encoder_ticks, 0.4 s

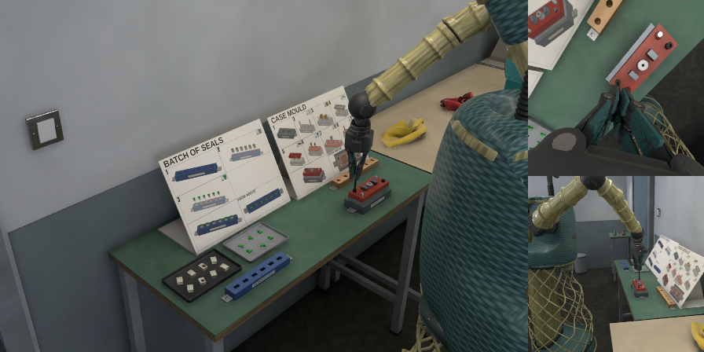R joints 121 21 41 112 -70 -48 -63, 663 -50 145, 0 0 -100, -72 -69 0, 5. Torso joints 707. Base. Camera -655 904 1058, 78 -37 -50, -43 -90 0
3429,2283,2513,3322,1250,1504,1329,5,707,0,0,2048

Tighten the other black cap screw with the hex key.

3469,2219,2446,3299,1344,1569,1845,0,706,0,0,2048
